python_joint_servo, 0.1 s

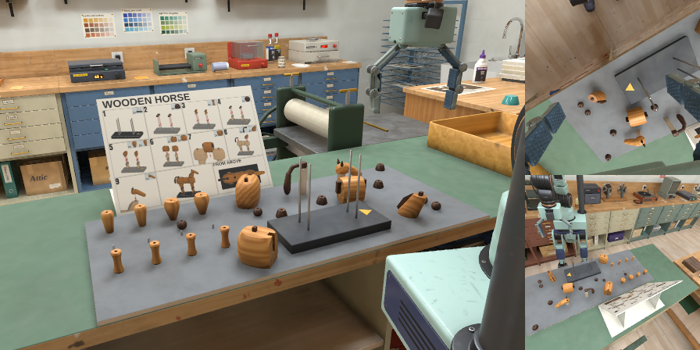R joints 17 7 15 110 -2 63 -1, 432 -23 290, 0 0 -100, 0 100 0, 138. Torso joints 430. Base. Camera -321 371 479, 92 -13 -37, -15 -99 -2
arm.servo_j([0.296, 0.118, 0.257, 1.927, -0.034, 1.100, -0.025])
arm.gripper.move(0.138)
torso.move(0.430)
base.move(0.000, 0.000, 0.000)

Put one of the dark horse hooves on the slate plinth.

arm.servo_j([0.295, 0.123, 0.257, 1.923, -0.035, 1.101, -0.024])
base.move(0.002, 0.000, 0.004)
